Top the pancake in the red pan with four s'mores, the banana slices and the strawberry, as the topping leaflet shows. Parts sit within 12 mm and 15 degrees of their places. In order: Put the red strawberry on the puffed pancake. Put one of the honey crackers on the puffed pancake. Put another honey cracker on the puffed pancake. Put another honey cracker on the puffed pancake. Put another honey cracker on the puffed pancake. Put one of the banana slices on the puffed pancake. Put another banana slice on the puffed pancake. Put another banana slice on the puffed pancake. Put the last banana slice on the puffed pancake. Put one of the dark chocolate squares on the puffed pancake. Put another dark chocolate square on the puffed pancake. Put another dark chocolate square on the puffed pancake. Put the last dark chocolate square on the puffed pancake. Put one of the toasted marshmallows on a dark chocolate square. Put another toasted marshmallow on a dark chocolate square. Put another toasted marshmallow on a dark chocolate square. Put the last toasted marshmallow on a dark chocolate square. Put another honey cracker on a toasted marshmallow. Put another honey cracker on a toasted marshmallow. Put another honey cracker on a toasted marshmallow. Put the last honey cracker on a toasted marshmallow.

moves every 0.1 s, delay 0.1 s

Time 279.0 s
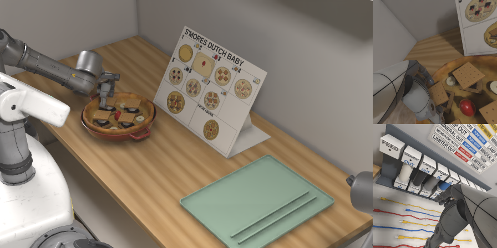C535 R611729463500600500597500524104t509490633i525612635m507613635r489613631e540699385 L430774685500600500486500401036t513485626i517413627m507453577r489456569e359682615

Lm500500502
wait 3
L500498498
L502498498
hold
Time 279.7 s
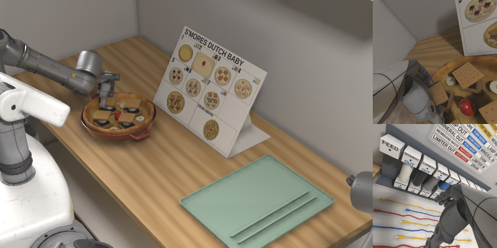C535 R611729463500600500597500524104t509490633i525612635m507613635r489613631e540699385 L430774685500600500486500401036t513485626i516414627m507453580r489456571e359682615

hold
L499498499
L499490499
L499480498t499502502i500498502
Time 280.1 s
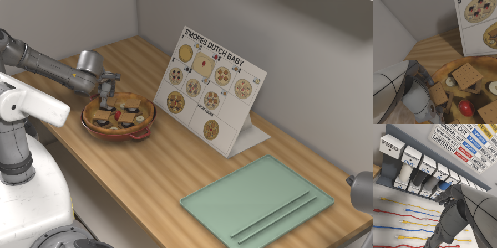C535 R611729464500600500597500524104t509490633i525612635m507613635r489613631e540699385 L431773685500600500485500401036t513485626i516414627m507453580r489456571e359682616

L497466496t499505505i501494505
L493455493t499502502i500499501
L484451487t499503503i500498503
L477455480t500501501i500500501
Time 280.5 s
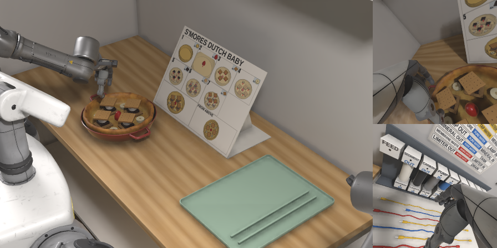C535 R611729464500600500597500524104t509490633i525612635m507613635r489613631e540699385 L429758683500600500486500401041t513489630i516410630m507453580r489456571e355676612

L472462476t499504503i500496504e474474475
L471467476t499504502i500494503
L475474479t498508502i500491502
L479480482t498510501i500490501
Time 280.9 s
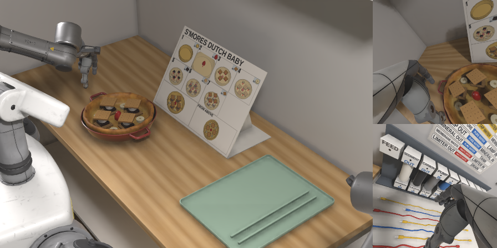C535 R611729463500600500597500524104t509490633i525612635m507613635r489613631e540699385 L418743674500600501486501401049t511493633i516404635m507453580r489456571e344664601

L486486488t498511500i500490500
L491491492t498509500i500491499
L495496496t499508499i501493499
L498498498
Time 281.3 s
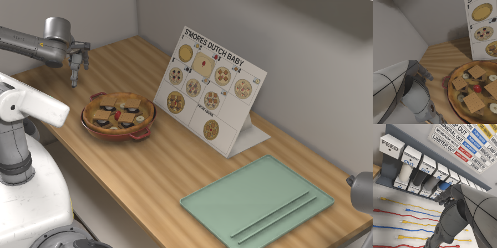C535 R611729463500600500597500524104t509490633i525612635m507613635r489613631e540699385 L412738669500600500485500401070t509507634i516390635m507453580r489456571e339659594

hold
hold
hold
hold
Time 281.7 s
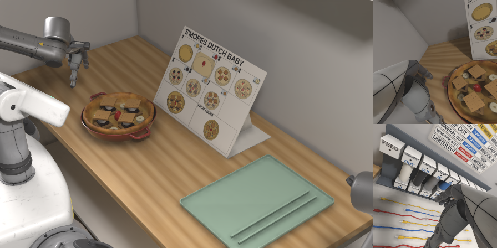C535 R611729463500600500597500524104t509490633i525612635m507613635r489613631e541699385 L412738669500600500486500401074t509510633i517387634m507453580r489456571e339658593

hold
hold
hold
hold
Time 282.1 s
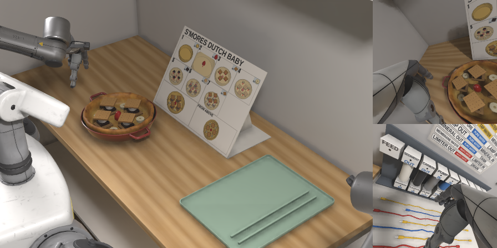C535 R611729463500600500597500524104t509490633i525612635m507613635r489613631e540699385 L412738669500600500486500401074t509510633i517387634m507453580r489456571e339658593

done
